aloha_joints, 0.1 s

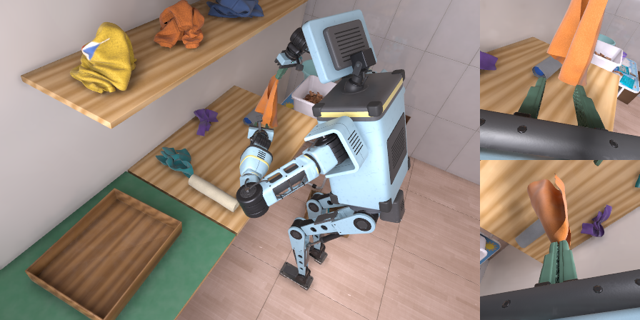R joints 140 23 -80 106 -83 100 105, 463 -60 389, 31 0 -95, 35 93 11, 2. L joints 71 61 -67 133 42 -18 20, 439 79 195, 46 -84 -28, -88 -48 -1, 41. Torso joints 398. Base. Camera -97 1198 1149, 35 -63 -69, -82 -57 10
[1.237, 1.062, -1.167, 2.326, 0.731, -0.313, 0.357, 0.37, 2.436, 0.406, -1.398, 1.855, -1.453, 1.749, 1.837, 0.02, 0.398, 0.000, 0.000, 0.000]

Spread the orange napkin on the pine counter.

[1.106, 1.016, -1.061, 2.345, 0.588, -0.367, 0.434, 0.35, 2.444, 0.404, -1.405, 1.854, -1.448, 1.757, 1.944, 0.00, 0.398, 0.000, 0.000, 0.000]
